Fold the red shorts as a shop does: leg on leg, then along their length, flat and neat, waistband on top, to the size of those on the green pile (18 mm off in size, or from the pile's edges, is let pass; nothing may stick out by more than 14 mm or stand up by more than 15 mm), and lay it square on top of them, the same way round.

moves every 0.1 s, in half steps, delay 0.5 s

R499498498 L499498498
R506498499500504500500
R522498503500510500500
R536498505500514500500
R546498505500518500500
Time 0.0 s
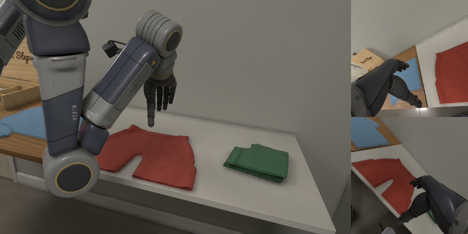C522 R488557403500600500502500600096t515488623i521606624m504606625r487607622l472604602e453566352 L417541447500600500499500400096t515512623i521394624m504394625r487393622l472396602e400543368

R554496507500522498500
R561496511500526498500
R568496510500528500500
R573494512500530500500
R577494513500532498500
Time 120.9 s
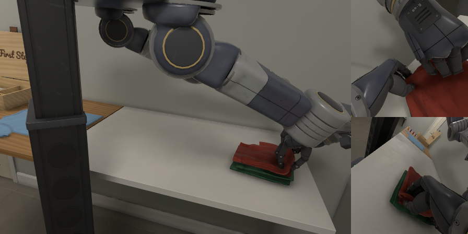C522 R597602420488599507411486543022t515528624i521565626m503565626r486568624l470568610e569539365 L610602447487599506411486544022t515472624i521435627m505434626r486431623l471431610e519538474

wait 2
R497500497498500500500
R496500493496498499500 L494500501500500498500
R496500493495498497500
R499498496 L496498501499500498500
R499496498499500498500 L500496500497500495500
R500494498499500498500 L500496500
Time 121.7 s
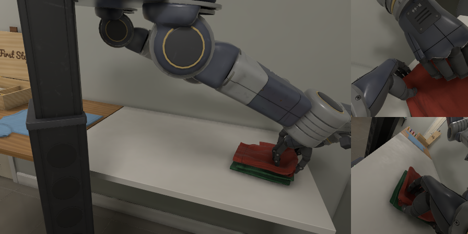C522 R597602420488599507411486543041t515519625i521575625m504575625r487574622l473577609e569539365 L610602447487599506411486544040t515481625i521425625m504426625r488425621l473423609e519538474

R500494498497500495500 L500494500499500498500
R500494498 L500494498499500496500
R500494498499500496500 L500494498499500496500
R500496498499500496500 L500496498499500496500
R500496500 L500494498497500495500
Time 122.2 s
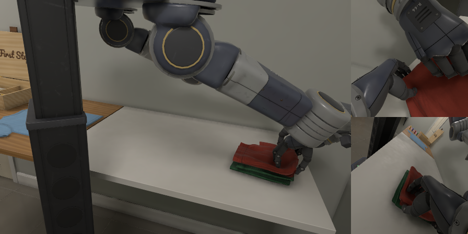C522 R597602418490599504410489543041t515519625i521575625m504575625r487574622l473577609e569539364 L610602447490599505411489544040t515481625i521425625m504426625r488425621l473423609e518539475

R500496500499500498500
R500494500497500497500 L498496500499500498500
hold
hold
R496498499500500498500 L496498501500500498500
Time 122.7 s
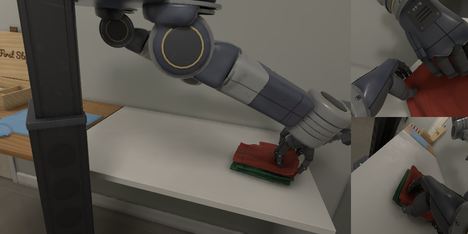C522 R598602418493600502410493543041t515519625i521575625m504575625r487574622l473577609e569539363 L612601446493600504410492544040t515481625i521425625m504426625r488425621l473423609e518540475

hold
L496494501
R496492499 L496484501
R496486499 L494476501
R498482500 L490470500498500500500
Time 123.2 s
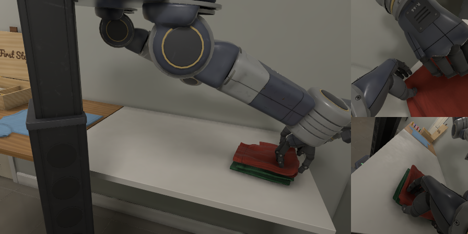C522 R599601418495600501410495543041t515519625i521575625m504575625r487574622l473577609e569538363 L612601446495600503410494544040t515481625i521425625m504426625r488425621l473423609e517541476

R498480500 L486466499
R498478500500500498500 L480466499499500498500
R497480497 L471466499
R499480498499500498500 L463468499
R499480498 L455470497
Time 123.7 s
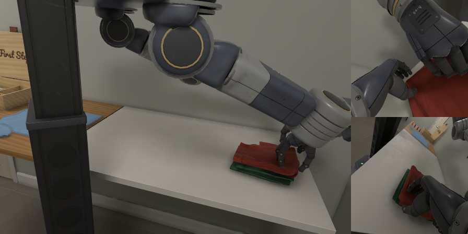C522 R599599417495600501410495543041t515519625i521575625m504575625r487574622l473577609e569538362 L612598446495600503410495544040t515481625i521425625m504426625r488425621l473423609e517540478

R499482496 L447474497499500498500e472514539
R501482494500500498500 L441478496
R501484496 L433482496
R501486494499502498500 L427486495500500500500
R501488494 L423490494
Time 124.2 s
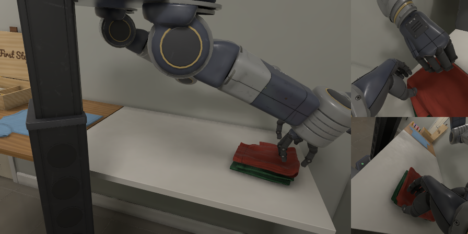C522 R600594417497600501410497543041t515519625i521575625m504575625r487574622l473577609e570536360 L605589445497600502410496544040t515481625i521425625m504426625r488425621l473423609e513542485

R503488495500500498500 L419494495498500500500
R503490495 L419498495e447530524
R503492495500500498500 L421502495498500500500e448526520
R501494496 L423504496
R501494496499500498500 L425506494500500500500
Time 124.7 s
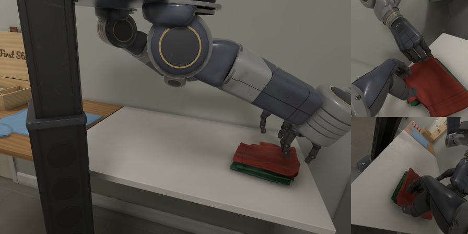C522 R601590416498600500410498544041t515519625i521575625m504575625r487574622l473577609e570535358 L588584444499600501410498544040t515481625i521425625m504426625r488425621l473423609e502548495

R501494496 L433506496
R503494497500500498500 L439506498500500500500
L447506497
R500498498 L455506497
L474504498
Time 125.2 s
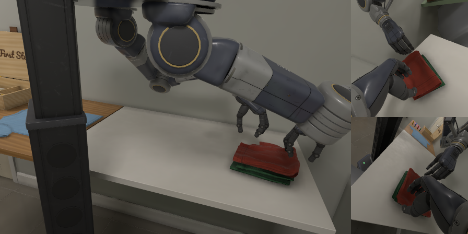C522 R602588414499600500410499544041t515519625i521575625m504575625r487574622l473577609e571534357 L567584443500600500410500543040t515481625i521425625m504426625r488425621l473423609e488557501

R498498500
hold
hold
hold
hold
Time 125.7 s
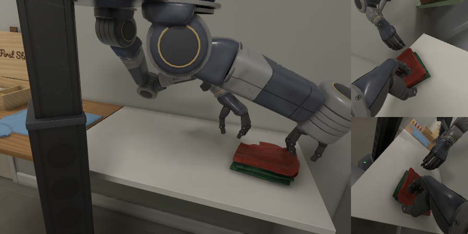C522 R603588414500600500410500544041t515519625i521575625m504575625r487574622l473577609e571533357 L553586442500600500410501543040t515481625i521425625m504426625r488425621l473423609e475564501

hold
R496496501
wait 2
R496498501r500501500l500501500 L496500501m500499500r500499500l500499500
R486498509497500495500t500495500i500505500m500505500r500505500l500505500 L486500505500502498500t500509500i500491500m500491500r500491501l500491500e488500507
R475496517496500491500r500505500e500500490 L477502511t500515500i500485500m500485500r500485500l500485499
R468494523496500491500e498500489 L468502515498504500500l500488499
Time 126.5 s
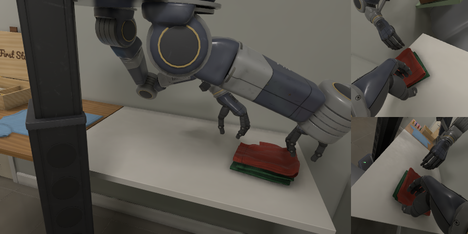C522 R603587414500600500410500544041t515519625i521575625m504575625r487574622l473577609e571533357 L553586442500600500410500543040t515481625i521425625m504426625r488425621l473423609e474565500

R465494526495500488500e499502494 L461502517r500493500
R460496529495500488500e499504498 L458502521500504500500
R458496529495500486500 L455504524502506500500
R458496531493500486500 L451506523500506500500
R453498534493500486500 L447506524500506500500
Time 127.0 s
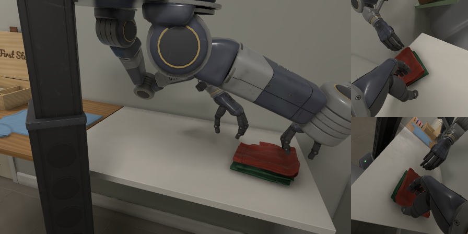C522 R600587416504600498410505544049t515515625i521579625m504579625r487579622l473581609e571533355 L550587444501600500410501544062t515491625i521414626m504415626r488414622l472411609e472565501

R450500535494500484500 L444504526500506502500
R451500533492500482500 L444504528500506502500
R451502533492500482500e505492522 L444506528500506500500
R451504533492500482500e506490528 L444506528502506500500
R451508531492500482500e505492532 L446506526501506502500
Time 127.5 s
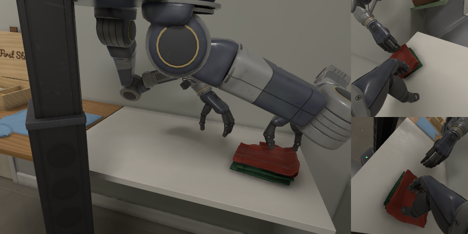C522 R590586424516598492412518543050t515514625i521579625m504579625r487579622l473582609e570534354 L538588450501600499413501549070t515496624i521411625m504411625r488410622l472408608e457568502

R451510531492500482500 L448506527500506502500
R454512528490500481500 L451506525500504500500
R457514527490500481500 L454504522500504500500
R461516524492500482500 L456504518500506500500e447466506
R466518521492500482500 L461504517e453456515
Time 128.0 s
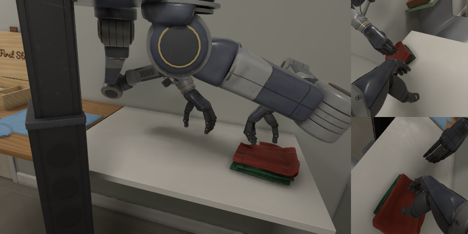C522 R578587434533593485416536541050t515514625i521579625m504579625r487579622l473582609e571534359 L523589457501600500416501554070t515496624i521411625m504411625r488410622l472408608e437567501

R471522516492500482500 L468502515500504502500e461450524
R474524514494500484500 L472502512e472448524
R477526511495500488500 L484502506e484468515
R482526508496500491500 L494500501e495490505
R488524505 Le501500502
